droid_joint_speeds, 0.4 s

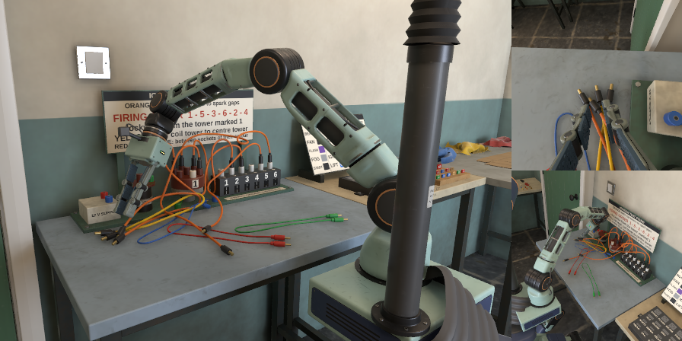R joints -26 43 -7 68 40 75 76, 535 368 69, -21 50 -84, 93 38 -1, 22. Torso joints 163. Base. Camera -398 655 387, 79 -57 -23, -58 -81 2

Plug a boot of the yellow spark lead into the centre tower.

[-0.16, 0.12, 0.05, -0.05, -0.01, -0.15, 0.08, 0.86, 0.000, 0.000, 0.000, 0.000]
